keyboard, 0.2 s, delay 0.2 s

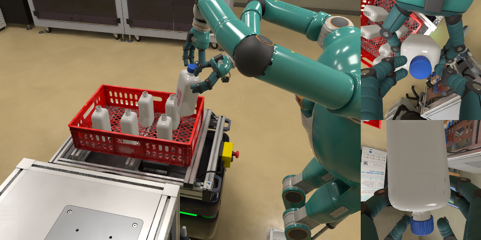R 40 563 969, -90 38 -23, 31 15 -94, 75, tips 0 -48 145, 12 44 146, -12 44 147. L 44 506 961, -15 98 11, 38 16 -91, 43, tips 0 30 145, 12 -29 147, -12 -29 147. Camera 1589, 0 61 79, 100 0 0

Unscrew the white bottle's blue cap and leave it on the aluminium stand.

R> x15 L> x12 thumb 0 -2 0 index 0 2 0 middle 0 3 0
